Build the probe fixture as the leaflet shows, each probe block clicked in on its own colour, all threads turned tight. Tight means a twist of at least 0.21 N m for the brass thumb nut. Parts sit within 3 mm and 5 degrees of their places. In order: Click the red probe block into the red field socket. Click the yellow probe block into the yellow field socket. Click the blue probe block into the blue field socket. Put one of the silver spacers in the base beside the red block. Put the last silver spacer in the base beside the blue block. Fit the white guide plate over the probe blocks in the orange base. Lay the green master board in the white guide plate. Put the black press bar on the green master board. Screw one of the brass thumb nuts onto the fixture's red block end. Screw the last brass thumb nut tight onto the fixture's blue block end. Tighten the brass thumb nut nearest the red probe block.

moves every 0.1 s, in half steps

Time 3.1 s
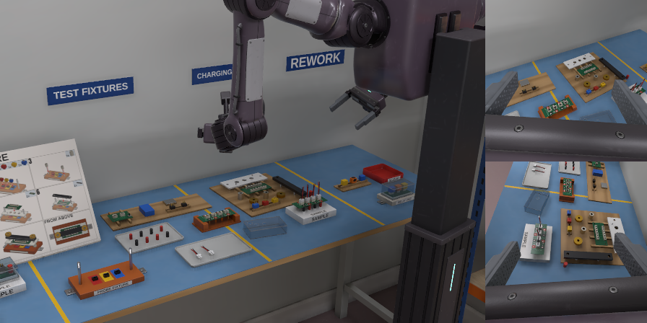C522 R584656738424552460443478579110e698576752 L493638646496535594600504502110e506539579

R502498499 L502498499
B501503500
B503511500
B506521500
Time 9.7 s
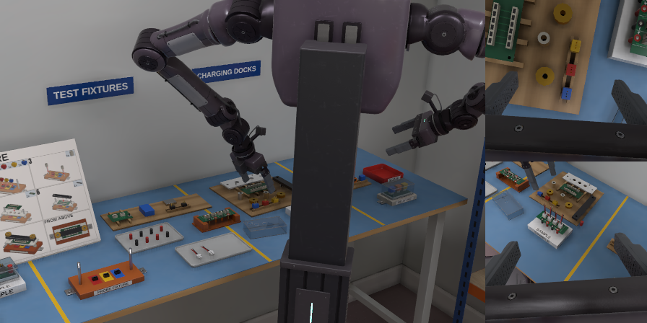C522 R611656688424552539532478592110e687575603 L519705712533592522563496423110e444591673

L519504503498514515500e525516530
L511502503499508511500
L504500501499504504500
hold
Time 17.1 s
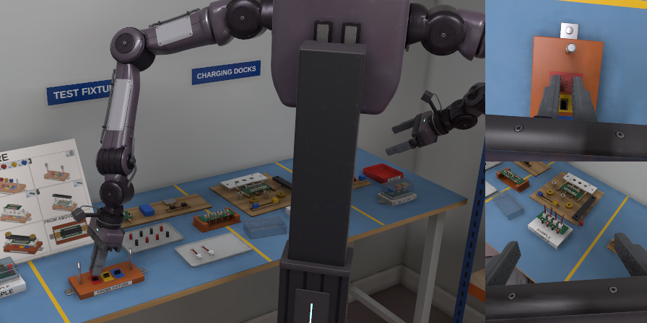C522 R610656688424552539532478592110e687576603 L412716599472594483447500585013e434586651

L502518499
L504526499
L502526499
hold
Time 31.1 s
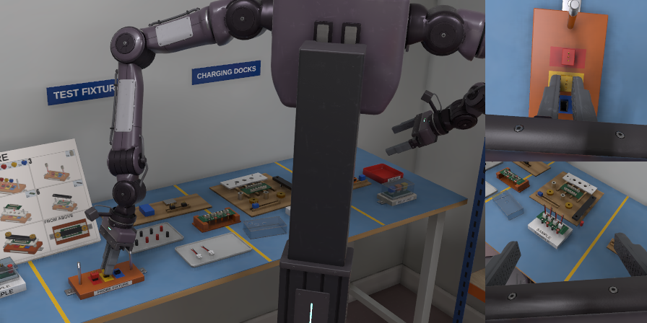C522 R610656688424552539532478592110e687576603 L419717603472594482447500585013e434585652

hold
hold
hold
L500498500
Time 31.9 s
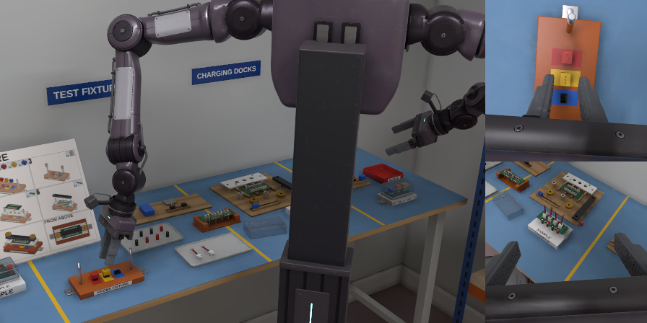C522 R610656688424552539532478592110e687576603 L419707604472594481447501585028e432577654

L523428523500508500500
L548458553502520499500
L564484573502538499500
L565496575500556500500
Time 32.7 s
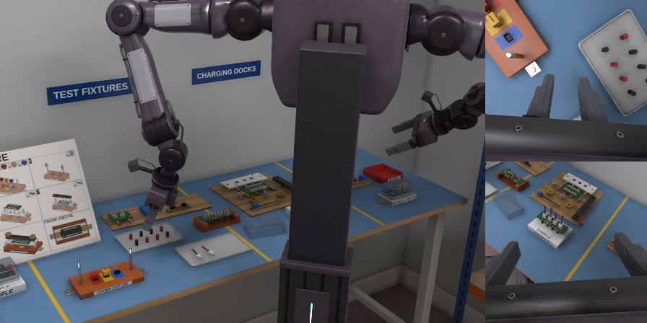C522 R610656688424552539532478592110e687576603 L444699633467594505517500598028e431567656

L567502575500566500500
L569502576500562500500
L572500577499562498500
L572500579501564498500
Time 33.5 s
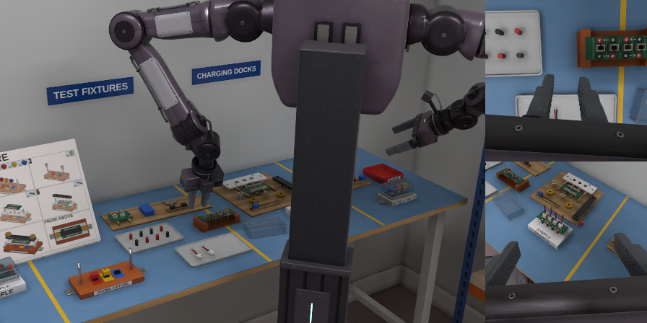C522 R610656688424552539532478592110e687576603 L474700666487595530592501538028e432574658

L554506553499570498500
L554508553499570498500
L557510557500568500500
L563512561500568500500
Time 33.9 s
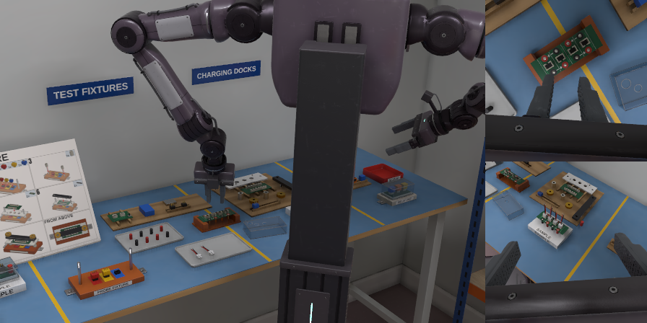C522 R610656688424552539532478592110e687576603 L487702679504595532599501486028e433576659

L566512565500568500500
L568512564500568500500e513526525
L568512564500568500500e517528532
L568510564499568498500
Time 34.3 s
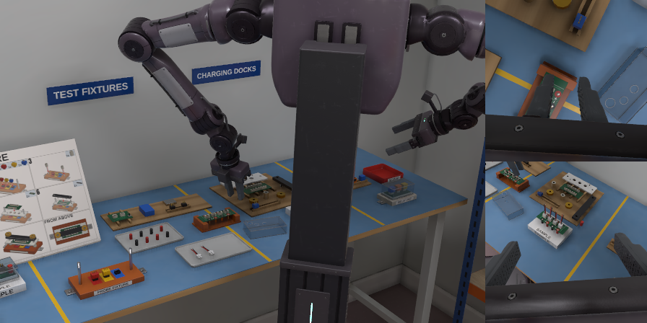C522 R611656688424552539532478592110e687576603 L502705694520595525578500437028e436582665

L566514565499558498500
L566520565500544500500
L552526552500526500500
L529534529500510500500
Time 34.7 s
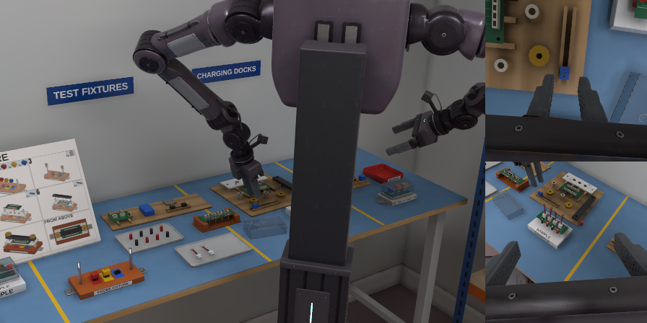C522 R611656688424552539532478592110e687575603 L515710707526595518557500418028e443591673

L511528511
L502512501500500500500
hold
hold
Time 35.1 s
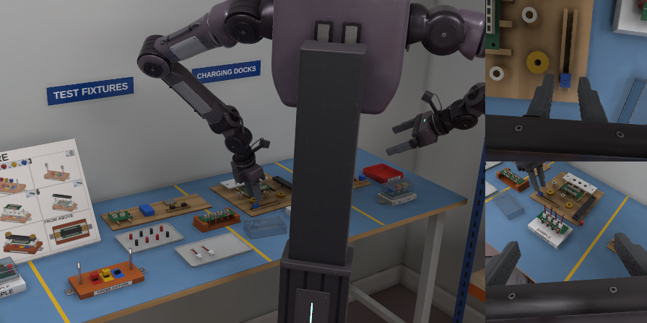C522 R610656688424552539532478592110e687575603 L516713708526595518556500417028e446595674

L499500498
L500514500
L499528498
L499528498
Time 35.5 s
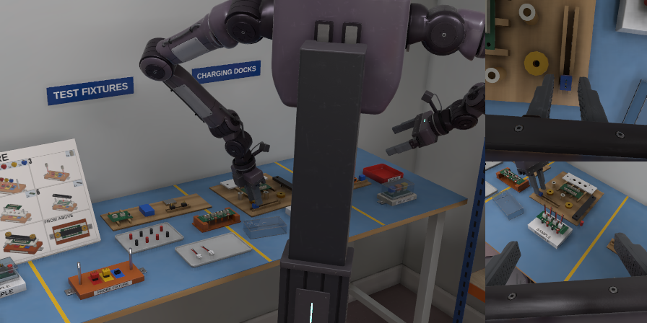C522 R611656688424552539532478592110e687575603 L516717708526595518557500417028e447597674

L499522496
L499512496
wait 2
L499498498500500500479
hold
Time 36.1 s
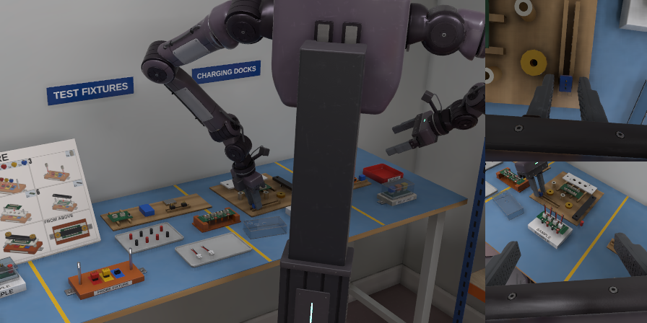C522 R611656688424552539532478592110e687575603 L516720708526595518557500418028e449599675

hold
hold
hold
hold
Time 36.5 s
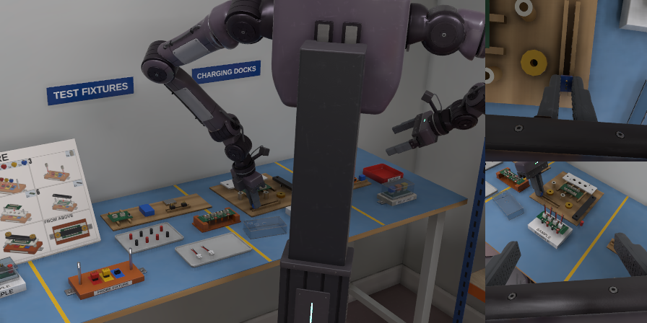C522 R611656688424552539532478592110e687575603 L516720708526595518557500418013e449598675

L500496500
L500480500
L499460498500496500500
L495438497501484502500
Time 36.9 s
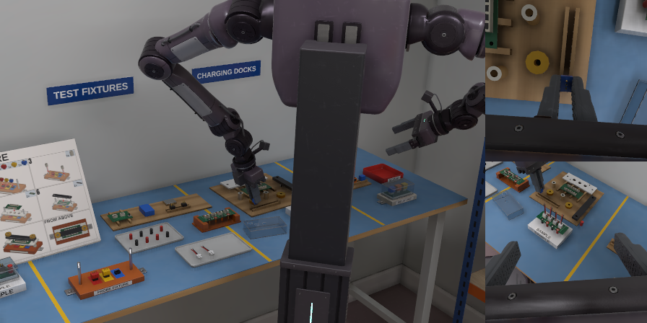C522 R611656688424552539532478592110e687575603 L516713708526595518559500419013e447596674

L492424492500468500500
L480432481500450500500
L466452466500438500500
L451468451502432499500
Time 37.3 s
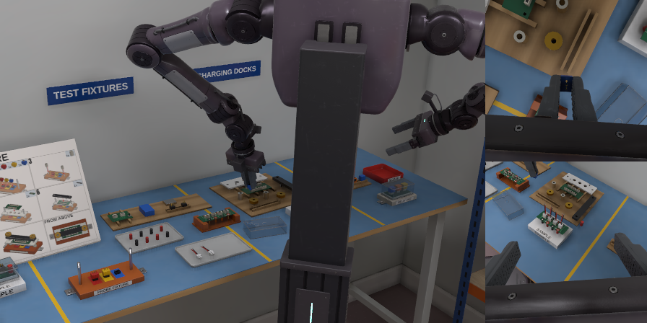C522 R611656688424552539532478592110e687575603 L510700703516595527586500449013e440587669

L437478439500430500500
L430486428500434500500
L426494421500440500500
L426498421500438500500
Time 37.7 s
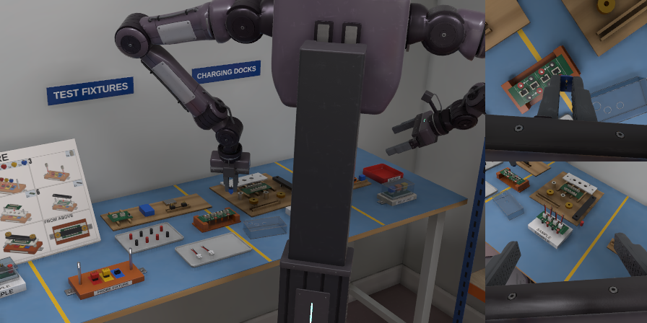C522 R610656688424552539532478592110e687575603 L494698687501595531600500497013e435579662

L426500421500432500500
L426502421501432502500
L425502419501432502500
L427502419500430500500
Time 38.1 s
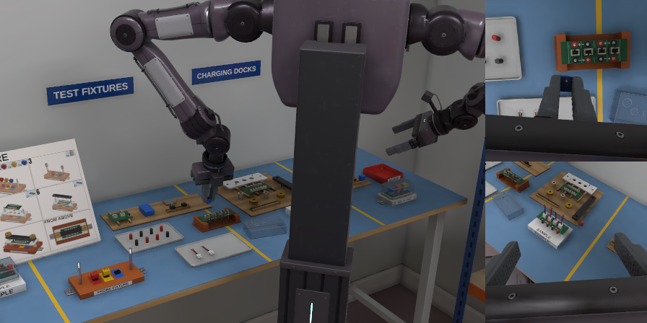C522 R611656688424552539532478592110e687576603 L478698669485595527588500548013e433575659

L427502419500430500500
L427502417500430500500
L427500417501430502500
L429500416501430502500
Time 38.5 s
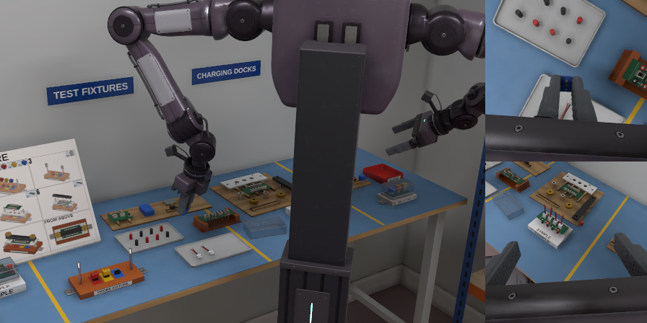C522 R610656688424552539532478592110e687576603 L462698651472595516550500586013e432571657

L431500416500430500500
L431500416500430500500
L432502415500430500500
L431502416500430500500
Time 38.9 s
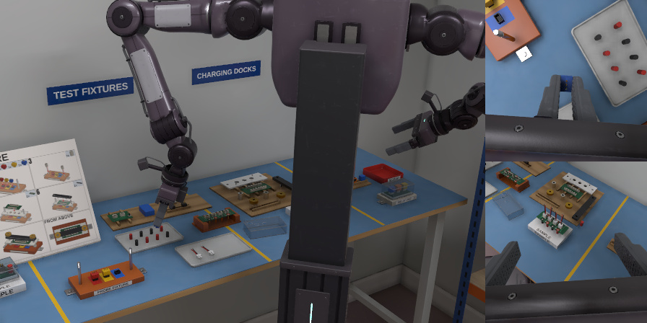C522 R610656688424552539532478592110e687576603 L446699633468595500499500600013e431567657

L433500417499430498500
L434500415499432498500
L432502415500438500500
L437508422500456500500
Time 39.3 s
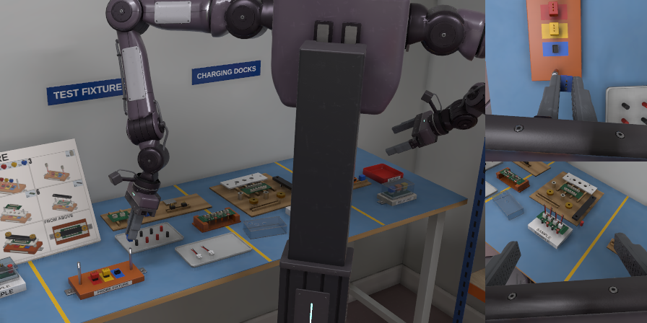C522 R610656688424552539532478592110e687576603 L431699615472595485453500588013e431565656

L446518434500476500500
L468538459500490500500
L489554482
L499556498e508552498
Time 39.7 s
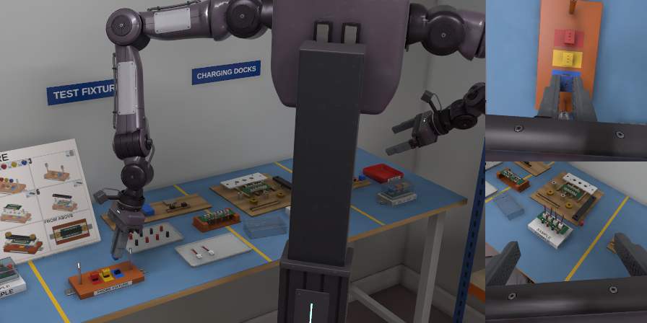C522 R610656688424552539532478592110e687576603 L425709607474595483446500584013e432574654

L502546501
L503528503
hold
hold
hold
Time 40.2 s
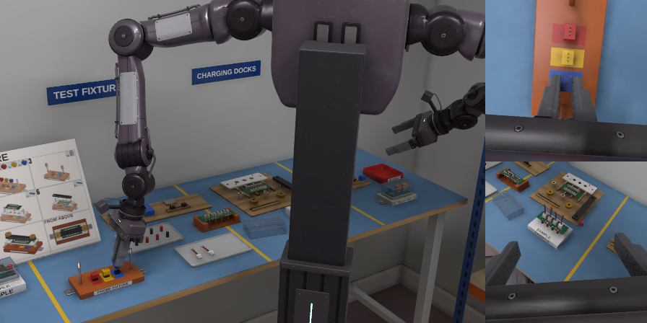C522 R610656688424552539532478592110e687576603 L425714607473595483447500584013e433580654

hold
L499508498
L501516498
L502518499
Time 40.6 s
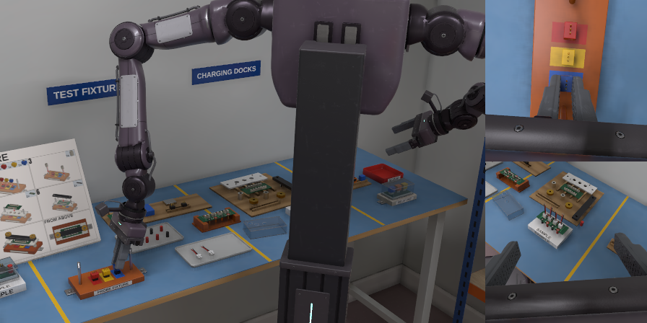C522 R610656688424552539532478592110e687576603 L425716607473595483447500585013e433582653

L502516499
L502520499
L504526499502498499500
L504524499
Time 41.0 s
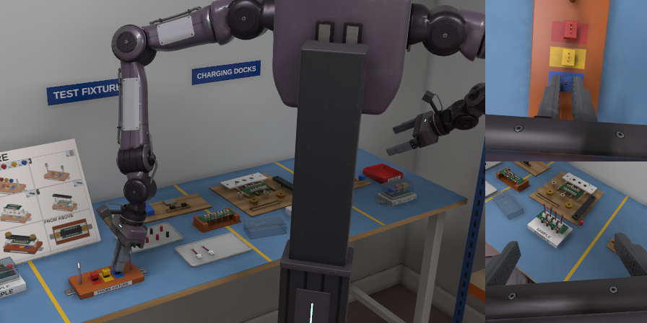C522 R611656688424552539532478592110e687576603 L425717607472594483446499584013e434584653

hold
hold
L502512499
L501506498
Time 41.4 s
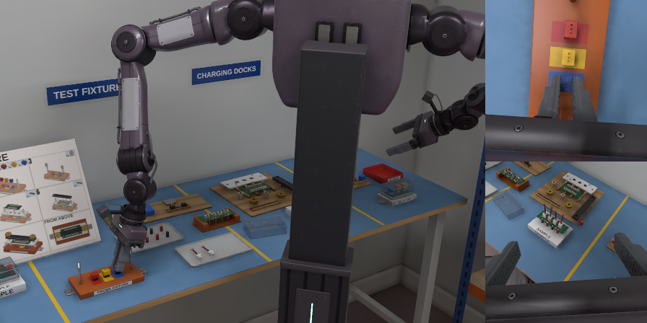C522 R611656688424552539532478592110e687576603 L425717607472595483446499584013e434584653

L499500498
L499498498
L501496498
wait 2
L501498498
hold
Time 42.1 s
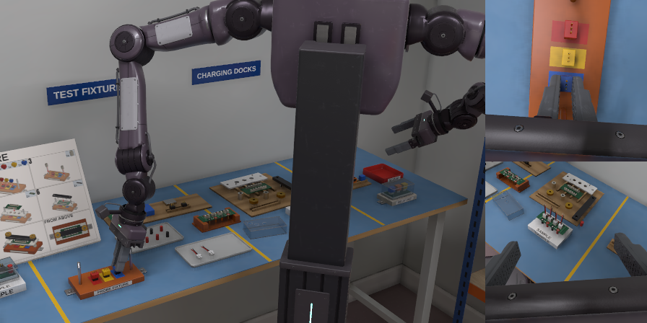C522 R610656688424552539532478592110e687576603 L425717607473595483446499584013e434583653

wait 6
L501500498500500500511
hold
hold
hold
hold
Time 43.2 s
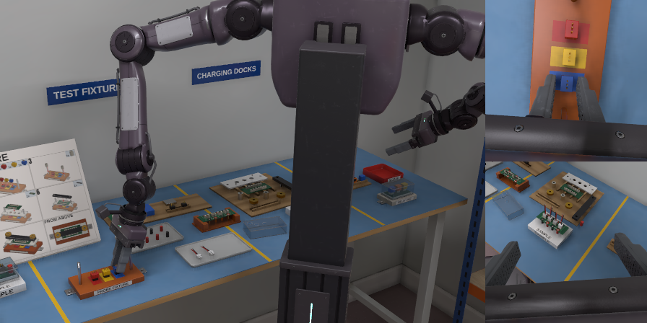C522 R610656688424552539532478592110e687576603 L425717607473595483446500584024e434583653

hold
L500494500
L500474500
L500450500500500500510
L501426502
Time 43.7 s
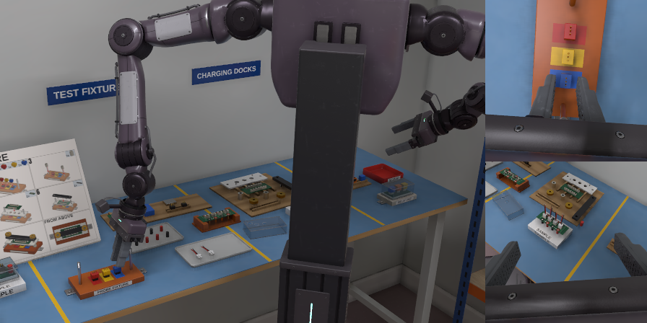C522 R610656688424552539532478592110e687576603 L425711607473595483446500584024e433578654

L510418512500504500500
L531442543500512500500
L548474574500524500500
L556492588500542500500
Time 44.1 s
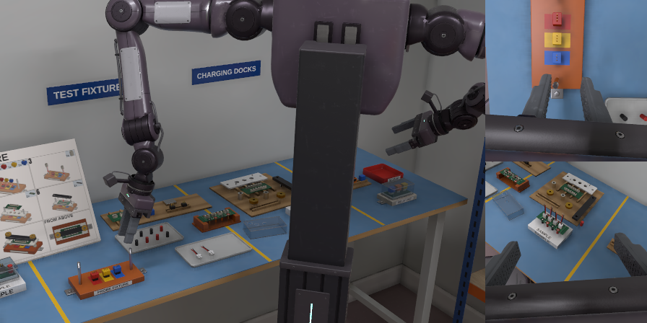C522 R610656688424552539532478592110e687576603 L431699617471595486454500589034e431564656

L557498592501556502500
L555500593501562502500
L556500590501562502500
L556500590501560502500
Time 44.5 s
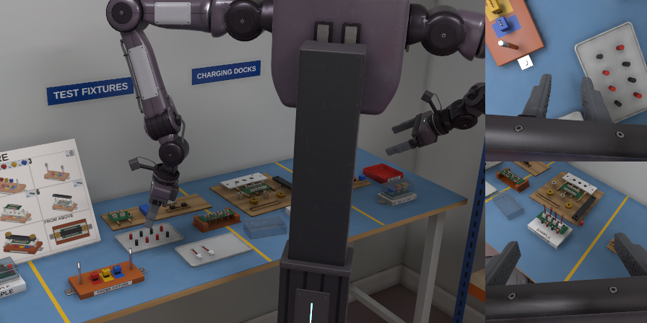C522 R610656688424552539532478592110e687576603 L444698638467594500498500600034e431564657

L558502590501560502500
L558502590501556502500
L559500591500552500500
L559500591502552499500
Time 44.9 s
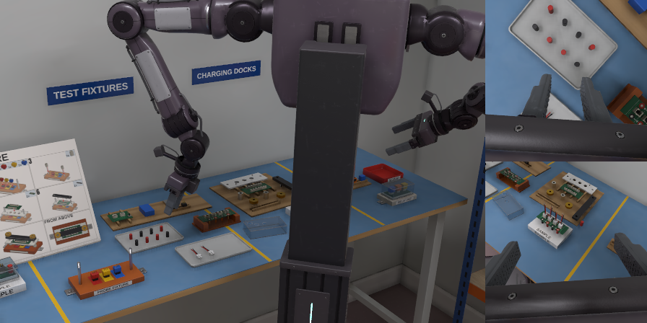C522 R610656688424552539532478592110e687576603 L457699658469594513540500591034e432568658

L558502590502556501500
L557504586501562502500
L557506584500566500500
L553506577502568499500
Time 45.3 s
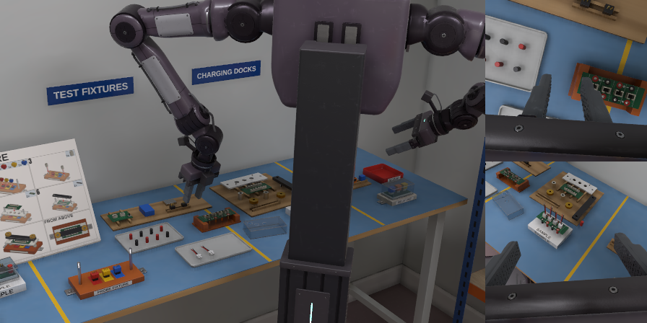C522 R611656688424552539532478592110e687576603 L470700678478594527577500563034e433573659

L552508573502568501500
L555512578502566501500
L559514583502564499500
L562514587502564499500
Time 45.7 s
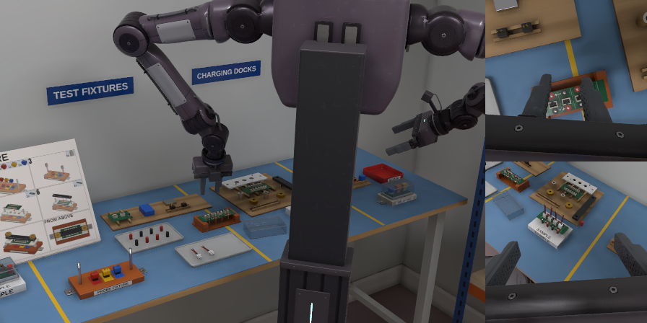C522 R610656688424552539532478592110e687576603 L482703696493593535598500518034e434578661

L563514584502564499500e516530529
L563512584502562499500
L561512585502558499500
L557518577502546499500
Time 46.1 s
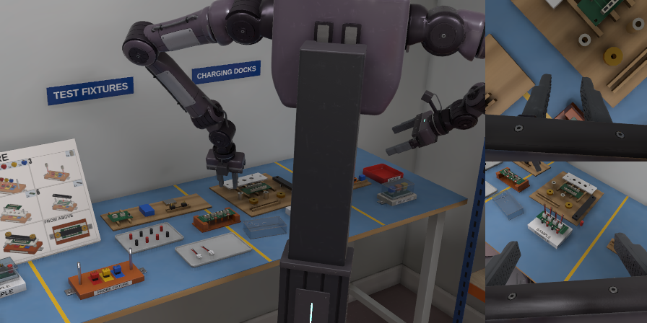C522 R611656688424552539532478592110e687576603 L496706715511593536596500471034e439586668

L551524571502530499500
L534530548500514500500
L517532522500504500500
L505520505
